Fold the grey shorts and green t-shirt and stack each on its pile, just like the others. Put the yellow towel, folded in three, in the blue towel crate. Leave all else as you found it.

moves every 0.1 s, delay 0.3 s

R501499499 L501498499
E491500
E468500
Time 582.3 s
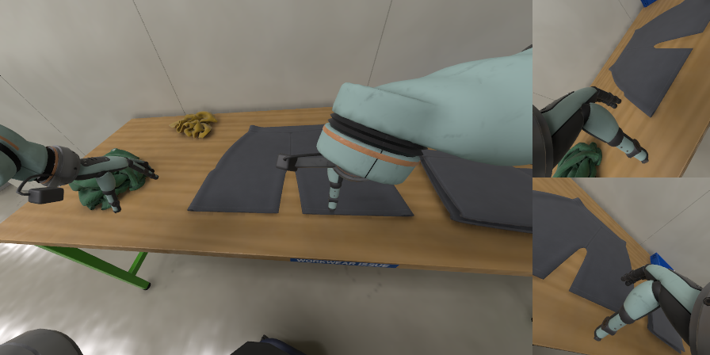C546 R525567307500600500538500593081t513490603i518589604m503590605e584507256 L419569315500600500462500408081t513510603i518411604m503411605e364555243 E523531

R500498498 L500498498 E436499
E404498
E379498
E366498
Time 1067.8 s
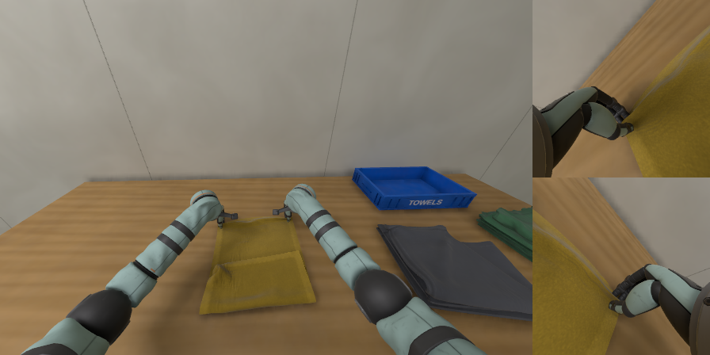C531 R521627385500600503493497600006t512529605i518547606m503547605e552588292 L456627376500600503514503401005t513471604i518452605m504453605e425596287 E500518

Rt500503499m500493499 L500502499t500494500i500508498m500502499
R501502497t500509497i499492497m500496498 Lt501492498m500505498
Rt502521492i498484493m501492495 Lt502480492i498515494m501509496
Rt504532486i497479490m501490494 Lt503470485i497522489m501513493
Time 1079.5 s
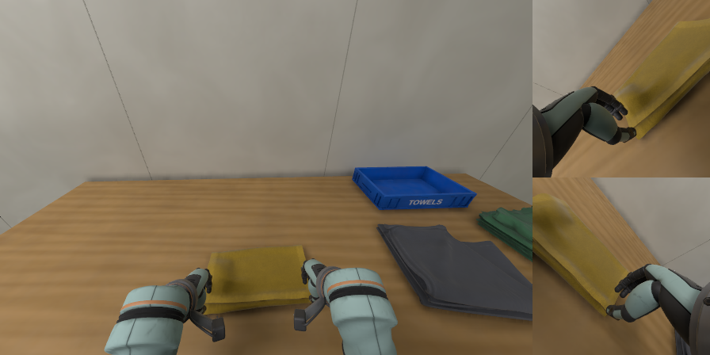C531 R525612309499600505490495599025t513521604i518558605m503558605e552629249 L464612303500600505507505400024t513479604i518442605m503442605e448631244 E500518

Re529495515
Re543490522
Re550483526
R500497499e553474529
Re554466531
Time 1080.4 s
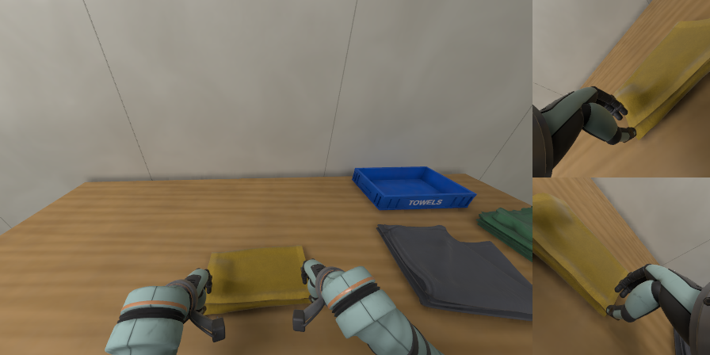C531 R525612309500600506490494599025t513521604i518558605m503558605e580618265 L464612303499600505507505400024t513479604i518442605m503442605e447631244 E500518

Re516469512
hold
hold
hold
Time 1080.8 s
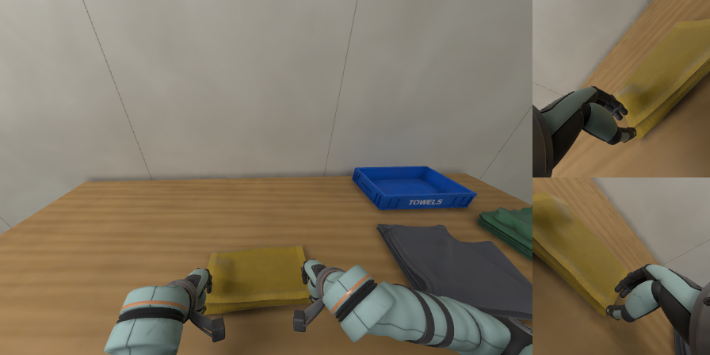C531 R525612309500600506490494599025t513521604i518558605m503558605e597596276 L464612303499600505507505400024t513479604i518442605m503442605e448631244 E500518

R495505501501500500500t500497500i500503500m500503500 L504504502501500500500t500503500i500497500m500497500
R491511504502501500500t500493500i500507500m500507500 L508511505502499500500t500507500i500493500m500493500
R489513505502501500500 L508513505503499500500i500493500
R489512504502500500500 L507512505
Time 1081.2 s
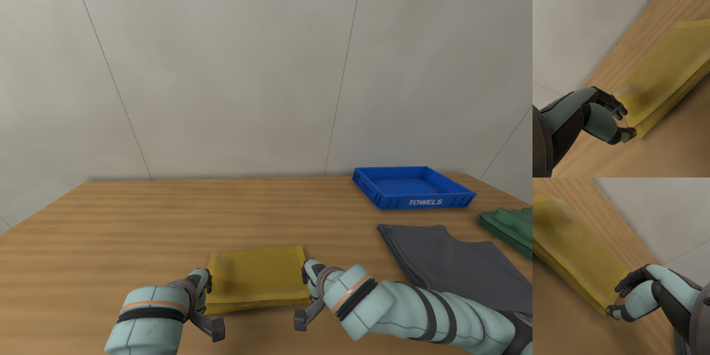C531 R525612309499600506490494599025t513520604i518558605m503558605e598593277 L465612304499600505507505400024t513479604i518442605m503442605e448631244 E500518

R493507502 L505507503
R498501500501500500500
hold
hold
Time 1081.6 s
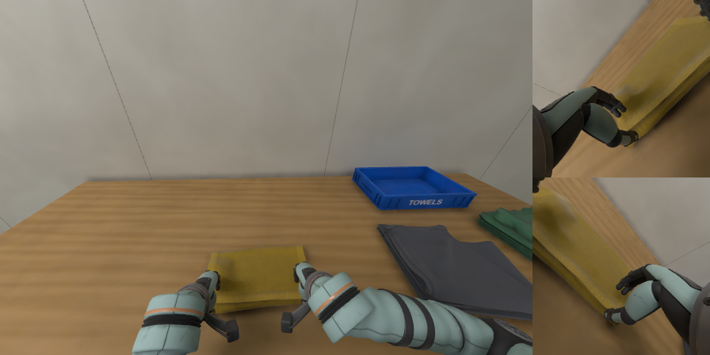C531 R521618311499600508491492599038t512514604i518565605m503565605e595598276 L468618306499600508508508401038t513486604i518435605m503435605e434630246 E500518

L499499499501500500500
hold
hold
R500501499t500497500i500503500m500503500 L500501499t500503500i500498500m500497500
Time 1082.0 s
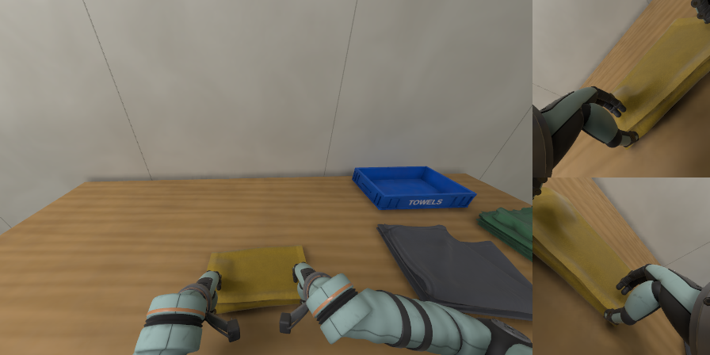C531 R521618312499600509491491599039t512514604i518565605m503565605e594599276 L469618306499600508508509401038t513486604i518435605m503435605e433630246 E500518

R500503500t500495500i500505500m500505500 L500503500t500505500i500496500m500495500
R500505501500501500500 L500505501i500496500
R500507501 L500507502
R500507500 L499507502e486497503
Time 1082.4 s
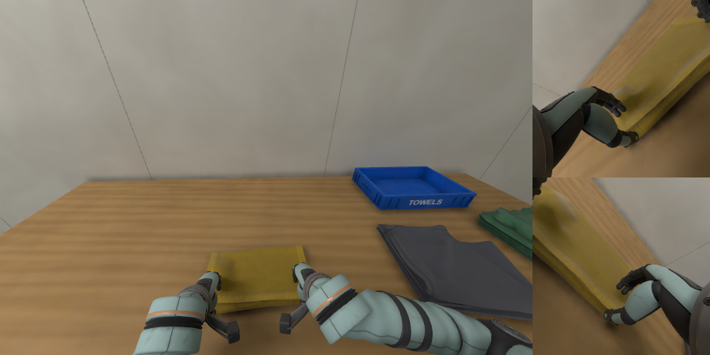C531 R521619312499600509491491599041t512513604i518566605m503566605e594599276 L468619306499600509508509401041t513487604i518434605m503434605e431630246 E500518

R500506501 L499506501e487497503
R499505501 L500506501500500499500e490497501
R499504500 L500504501e493497501
R500502499 L500501500e496498501
